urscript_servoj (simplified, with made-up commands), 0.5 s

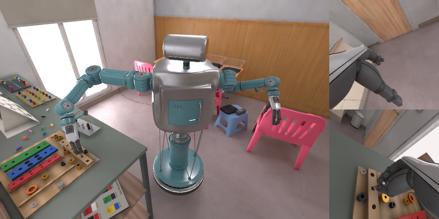R joints 91 112 -92 101 126 -43 -53, 382 -551 64, 11 4 -99, 92 38 12, 1, tips 16 38 124, 24 54 125, 6 54 125. L joints -42 19 89 124 90 -88 -37, 145 540 51, 0 0 -100, -100 0 0, 96, tips 15 12 123, 21 -106 124, 4 -106 125. Torso joints 216. Base. Camera 951 -137 676, -83 2 -56, 3 100 -1
right: servoj([1.5840, 1.9540, -1.6119, 1.7594, 2.1971, -0.7543, -0.9165])
right: rq_move(253)
right: set_thumb([0.016, 0.038, 0.124])
right: set_index([0.024, 0.054, 0.125])
right: set_middle([0.006, 0.054, 0.125])
left: servoj([-0.7383, 0.3257, 1.5448, 2.1657, 1.5708, -1.5300, -0.6505])
left: rq_move(0)
left: set_thumb([0.015, 0.012, 0.123])
left: set_index([0.021, -0.106, 0.124])
left: set_middle([0.004, -0.106, 0.125])
set_torso([0.216])
set_base([0.000, 0.000, 0.0000])

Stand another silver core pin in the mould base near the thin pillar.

right: servoj([1.6640, 2.1367, -1.5555, 1.6938, 2.3235, -1.0853, -1.1752])
right: rq_move(255)
right: set_thumb([0.017, 0.047, 0.121])
right: set_index([0.023, 0.049, 0.123])
right: set_middle([0.006, 0.050, 0.123])
